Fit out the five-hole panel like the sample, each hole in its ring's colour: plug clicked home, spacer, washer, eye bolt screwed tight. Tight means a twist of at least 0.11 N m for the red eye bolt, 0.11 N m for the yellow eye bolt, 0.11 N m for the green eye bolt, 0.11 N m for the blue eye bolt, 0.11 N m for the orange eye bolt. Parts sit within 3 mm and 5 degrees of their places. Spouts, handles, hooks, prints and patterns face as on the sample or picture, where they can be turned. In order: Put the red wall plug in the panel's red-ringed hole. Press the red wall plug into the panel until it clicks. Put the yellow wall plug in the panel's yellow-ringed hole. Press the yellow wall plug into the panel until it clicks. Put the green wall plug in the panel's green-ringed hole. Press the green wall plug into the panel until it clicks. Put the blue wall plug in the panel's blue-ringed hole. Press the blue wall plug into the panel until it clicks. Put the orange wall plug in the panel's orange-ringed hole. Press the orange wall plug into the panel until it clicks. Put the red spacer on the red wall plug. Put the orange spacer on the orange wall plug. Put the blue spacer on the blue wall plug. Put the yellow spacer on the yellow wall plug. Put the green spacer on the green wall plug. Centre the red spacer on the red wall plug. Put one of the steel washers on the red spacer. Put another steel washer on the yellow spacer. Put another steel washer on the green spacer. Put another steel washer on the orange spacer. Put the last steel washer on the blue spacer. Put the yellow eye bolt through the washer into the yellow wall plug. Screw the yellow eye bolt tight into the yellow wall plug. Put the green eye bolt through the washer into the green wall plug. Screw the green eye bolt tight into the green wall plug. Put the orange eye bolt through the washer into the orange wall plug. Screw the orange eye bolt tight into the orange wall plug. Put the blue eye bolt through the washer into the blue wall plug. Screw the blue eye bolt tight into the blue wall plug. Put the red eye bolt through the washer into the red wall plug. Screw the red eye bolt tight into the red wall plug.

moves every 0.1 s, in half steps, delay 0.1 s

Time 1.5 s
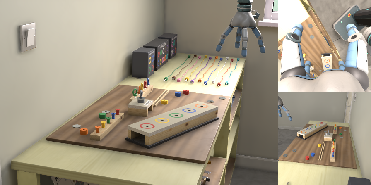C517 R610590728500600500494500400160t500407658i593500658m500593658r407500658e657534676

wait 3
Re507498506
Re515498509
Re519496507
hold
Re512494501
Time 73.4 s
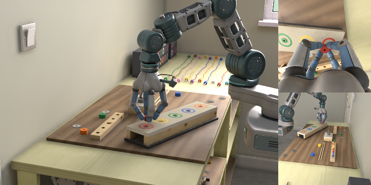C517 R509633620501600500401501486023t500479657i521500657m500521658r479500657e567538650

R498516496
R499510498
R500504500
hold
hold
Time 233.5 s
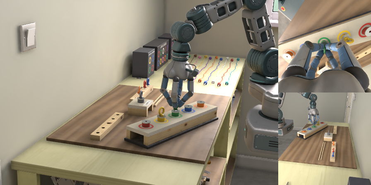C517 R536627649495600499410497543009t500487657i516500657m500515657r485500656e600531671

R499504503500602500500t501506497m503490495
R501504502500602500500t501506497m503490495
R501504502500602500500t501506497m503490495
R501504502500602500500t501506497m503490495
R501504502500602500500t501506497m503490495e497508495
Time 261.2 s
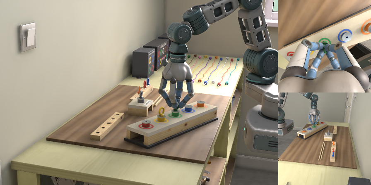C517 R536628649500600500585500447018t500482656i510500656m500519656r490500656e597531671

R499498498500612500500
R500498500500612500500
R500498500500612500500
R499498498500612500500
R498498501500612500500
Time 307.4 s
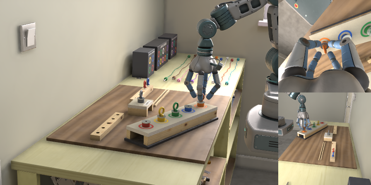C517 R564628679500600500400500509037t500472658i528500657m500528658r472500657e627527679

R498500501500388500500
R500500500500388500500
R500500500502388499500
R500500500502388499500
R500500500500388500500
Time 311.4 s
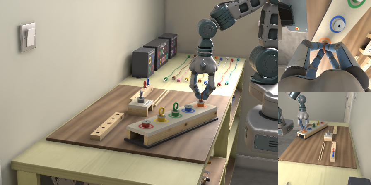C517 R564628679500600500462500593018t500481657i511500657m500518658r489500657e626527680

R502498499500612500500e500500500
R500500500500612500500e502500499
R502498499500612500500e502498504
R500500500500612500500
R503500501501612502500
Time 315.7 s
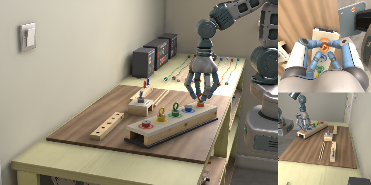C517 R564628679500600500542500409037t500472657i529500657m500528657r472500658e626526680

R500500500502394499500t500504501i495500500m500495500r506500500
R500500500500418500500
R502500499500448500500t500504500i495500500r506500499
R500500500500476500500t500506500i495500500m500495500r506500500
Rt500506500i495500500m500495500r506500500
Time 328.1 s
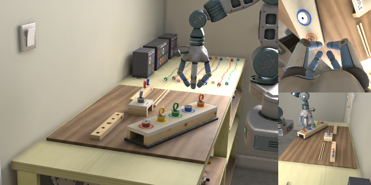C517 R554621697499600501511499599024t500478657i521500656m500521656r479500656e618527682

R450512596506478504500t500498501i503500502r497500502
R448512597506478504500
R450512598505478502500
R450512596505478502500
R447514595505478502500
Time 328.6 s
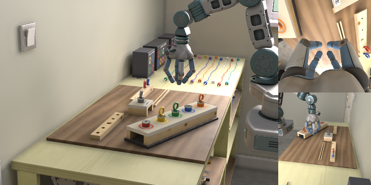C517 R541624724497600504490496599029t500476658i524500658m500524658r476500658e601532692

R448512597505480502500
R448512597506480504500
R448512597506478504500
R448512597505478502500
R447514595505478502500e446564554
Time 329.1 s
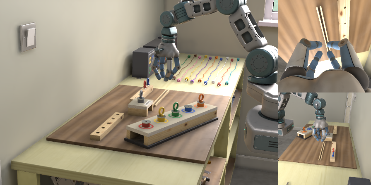C517 R528627750495600506471492595029t500476658i524500658m500524658r476500658e585543706

R447514595505478502500
R450512592505478502500
R451512584505480502500
R463510563505486502500
R477506541505492502500
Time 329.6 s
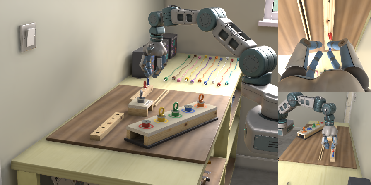C517 R516630774493599508453489588029t500476658i524500658m500524658r476500658e571564719

R487502519
R494500505503498501500
hold
hold
hold
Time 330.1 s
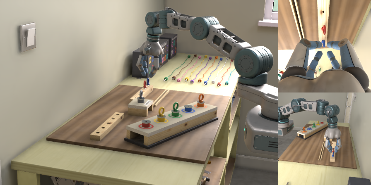C517 R514631778492599510451487586029t500476658i524500658m500524658r476500658e569568720

hold
R498502501
hold
R499502498
hold
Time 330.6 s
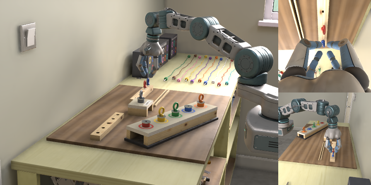C517 R513631778492599510451487586029t500476658i524500658m500524658r476500658e568568720

hold
hold
R500504500499492498500
R500508500501484497500
R500522500502482499500
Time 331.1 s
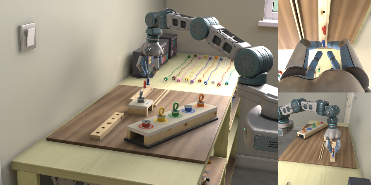C517 R513632778492599510446488583029t500476658i524500658m500524658r476500658e568568720

R500530500502482499500
R503532501
R500528500
R500514500
hold
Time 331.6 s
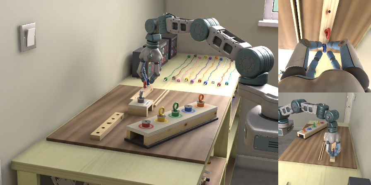C517 R513639778492599510439487579029t500476658i524500658m500524658r476500658e569569720

hold
Rt500505500i495500500m500495500r505500500
hold
Rt500505500i495500500m500494500r505500500
Rt500505500i495500500m500494500r505500500
Rt500505500i495500500m500494500r505500500
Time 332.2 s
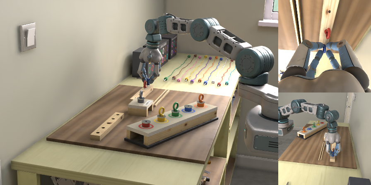C517 R513639778492599510439487579016t500483658i518500658m500517658r482500658e569569720

Rt500505500i495500500m500494500r505500500
Rt500501500i499500500m500497500r501500500
Rt500503498i494500497m500495497r505500497
R500502500t500506496i489500494m500490494r510500494
Rt500509495i486500492m500487492r513500492
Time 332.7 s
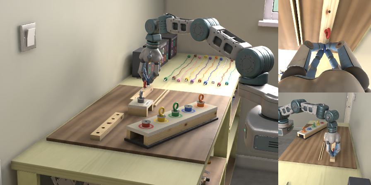C517 R513639778492599510439487579011t500485657i516500658m500515658r484500657e569569720

Ri487500493r512500494
Rt500506497i490500495m500491495r510500495
Rt500504498i492500496m500493496r507500496
hold
hold
R500492500r508500497
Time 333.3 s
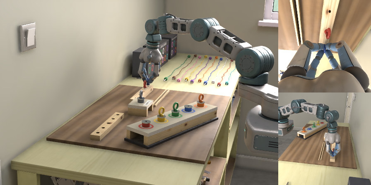C517 R513639778492599510439487579010t500486657i515500657m500514657r485500656e569569720

R500482500
R500466500
R501454497500498500500
R503446492500494500500
R508448479501486497500t500506497i490500495m500491495r510500495
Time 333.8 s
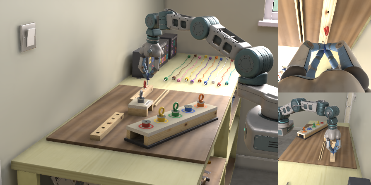C517 R514630778492599510438487577010t500485657i515500657m500514657r485500657e569566719

R514454454502470495500i489500494m500490495r511500494e527444472
R522462428502456495500t500504498i492500496m500493497r508500496e545428464
R532474412501446493500t500505498m500492497e556424454
R533486401501438493500i491500496m500491496r509500496e557432452
R534492396500434491500t500506497i489500495m500489495r511500495
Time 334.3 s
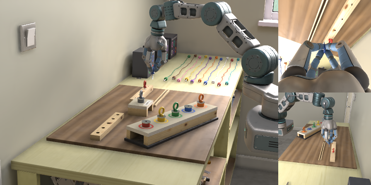C517 R520621758493599509411490545010t500486657i515500657m500514657r485500657e581548708

R535492396500434491500r511500494
R534494396498434492500t500507496i489500494
R532494397498434492500t500507497
R533494399499434494500
R534494396499434494500
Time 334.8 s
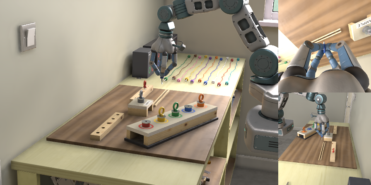C517 R529620730495600506401496484009t500486657i515500657m500514657r485500657e595536695

R534494396499434494500
R532494397498436492500
R532494397498436492500
R532494397497434495500
R534494396497434495500
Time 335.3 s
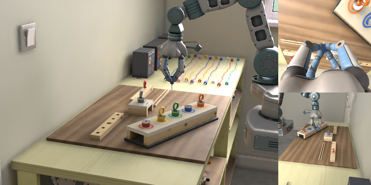C517 R538618702497600504428500430009t500486657i515500657m500514657r485500657e606530684

R534494396497434495500
R532494397497434495500
R532494397498436496500
R532494402497438497500
R529496410496442495500
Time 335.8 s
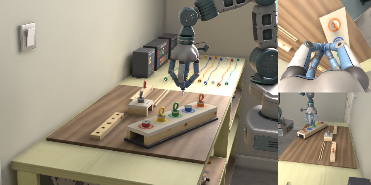C517 R547617675498600502481501402009t500486657i515500657m500514657r485500657e615527679

R521496431497456497500
R512498455499472498500
R506498480499486498500t500505497i491500495m500491495r510500495
R502500495t500504498i493500496m500493496r508500496
hold
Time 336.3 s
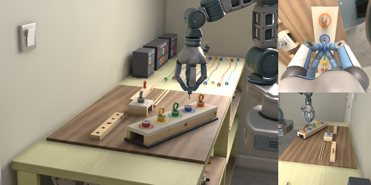C517 R550616664500600501506501400009t500486657i515500657m500514657r485500657e616527678

Ri493500497
hold
R497508499496500500500
R496516500492498502500
R498520501492498502500
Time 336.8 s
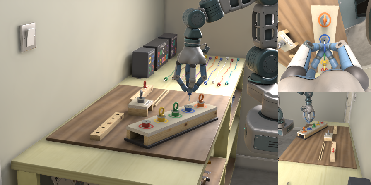C517 R549619664499600497506497400010t500486657i516500657m500514657r485500657e616527678

R498522501492498502500
R500524500
R500522500
R501520497
R501520497
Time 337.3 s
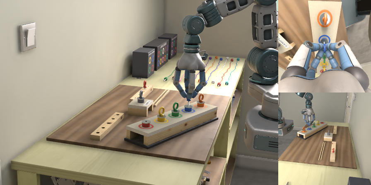C517 R549624664499600494507494400010t500486657i516500657m500514657r485500657e614527678

R499516498
R500510500
R500506500
hold
hold
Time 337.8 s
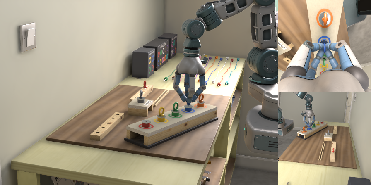C517 R549627663499600494507494400010t500486657i515500657m500514657r485500657e612528678

hold
R500502500
R500504500
hold
R500502500500504500500i491500496
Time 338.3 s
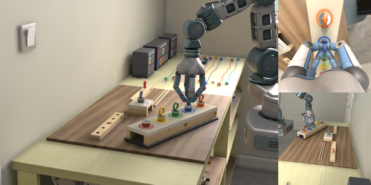C517 R550627663499600494507494400009t500486657i515500657m500514657r485500657e612528678

R498502501500524500500t500505497i490500495m500491496r509500495
R498502501500548500500t500506497i489500495m500490495r511500495
R498502501500574500500m500489495
R498502501500594500500
R499502503500602500500t500507497
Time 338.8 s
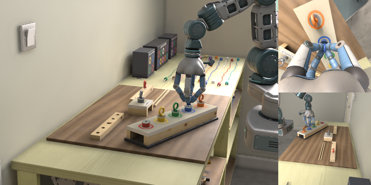C517 R549627664496600495456494410009t500486656i514500657m500514657r486500657e614527678

R499502503500604500500
R499502503499604498500
R499502503499604498500
R501502502500604500500
R501502502500604500500
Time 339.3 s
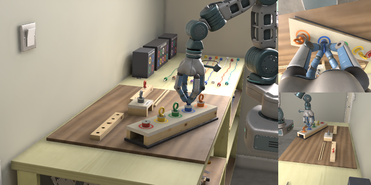C517 R549627664494600500401494485008t500487656i514500657m500514657r486500657e615527678

R501502502500604500500
R501502502500604500500
R500502500500604500500
R500502500498604501500
R500502500498604501500
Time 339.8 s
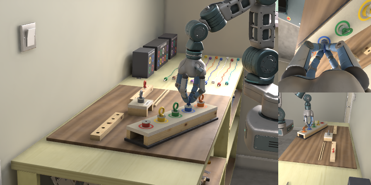C517 R550627664497600505432494573008t500487656i514500657m500514657r486500657e613527677

R500502500500604500500
R500502500500604500500
R500502500500604500500
R500502500498604501500
R500502500498604501500
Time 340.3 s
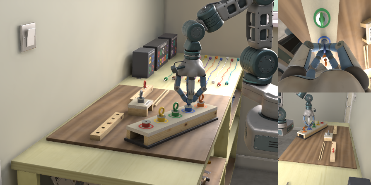C517 R550627664502600506521494597008t500487656i514500657m500514657r486500657e610527676

R500502500500604500500
R497502499500600500500
R498502501500584500500
R498502501500564500500
R498502501500536500500e505510506
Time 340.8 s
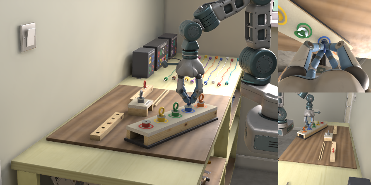C517 R551628664506600502586494551008t500487656i514500657m500514657r486500657e608527676

hold
hold
hold
R499502503500498500500t500506497i490500495
R499502503499494503500t500501499i496500497m500495497r505500497
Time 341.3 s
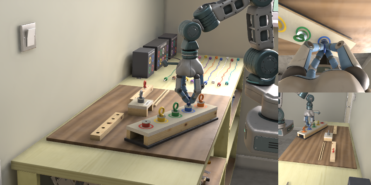C517 R551628664506600502588494547008t500487657i514500657m500514657r486500657e608528676

R498502501499490507500t500492500i506500499m500506499r495500499
R496500502496484511500t500486501i513500501m500513501r488500501
R496500502495468509500t500486501i514500501m500515501r486500501
R498500501497446503500i512500501r488500501
R500500500501420502500t500497500i505500500m500505500r495500500
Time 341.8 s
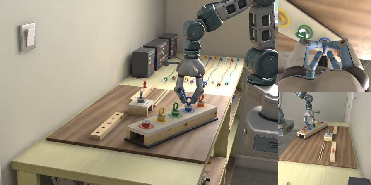C517 R550628664500600500569500573037t500472657i528500657m500528657r472500657e612528677

R499500498500400500500m500501500
R500500500500390500500r501500500
R500500500500388500500
R500500500500390500500
R500500500500390500500
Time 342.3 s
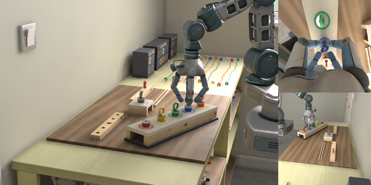C517 R550628664500600500485500599037t500472657i529500657m500528657r472500657e612528677

R500500500500388500500
R500500500500388500500
R500500500500388500500
R500500500500388500500
R500500500500388500500
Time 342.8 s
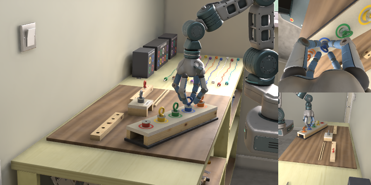C517 R550628664500600500407500536037t500472657i529500657m500528657r472500657e612528677

R500500500500390500500
R500500500500390500500
R500500500502388499500
R500500500502388499500
R500500500500388500500
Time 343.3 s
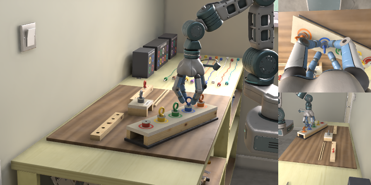C517 R550628664500600500422500438037t500472657i529500657m500528657r472500657e612528677

R500500500500390500500
R500500500500390500500
R500500500500388500500
R500500500500388500500
R500498500501388502500
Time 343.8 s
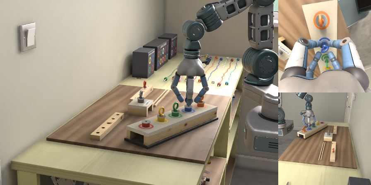C517 R550628664500600500514500401037t500472657i529500657m500528657r472500657e611528677

R500500500501388502500
R500500500500388500500
R500500500500394500500t500505500i496500500m500496500r505500500
R500500500500412500500
R502500499500434500500m500496500
